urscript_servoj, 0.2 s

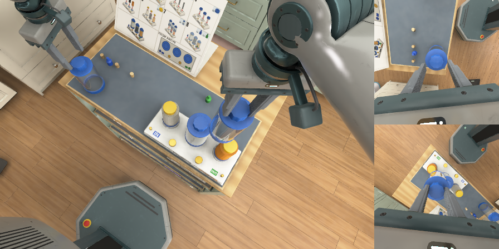R joints 113 35 -86 102 112 -102 -143, 559 -156 377, 1 0 -100, -55 84 0, 43. L joints 104 64 -100 119 96 -89 -21, 509 356 197, 0 0 -100, -97 -26 0, 62. Torso joints 797. Base. Camera 350 -139 785, 28 13 -95, 55 -83 5
servoj([1.9637, 0.6033, -1.5043, 1.7751, 1.9463, -1.7726, -2.4986]) # right
rq_move(170) # right
servoj([1.8168, 1.1179, -1.7506, 2.0768, 1.6826, -1.5499, -0.3641]) # left
rq_move(131) # left
set_torso([0.797])
set_base([0.000, 0.000, 0.0000])

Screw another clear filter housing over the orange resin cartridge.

servoj([1.9064, 0.7012, -1.5017, 1.8656, 1.8994, -1.7669, -2.6188]) # right
rq_move(190) # right
servoj([1.8169, 1.1185, -1.7508, 2.0749, 1.6824, -1.5505, -0.3666]) # left
set_base([0.000, 0.000, -0.0004])
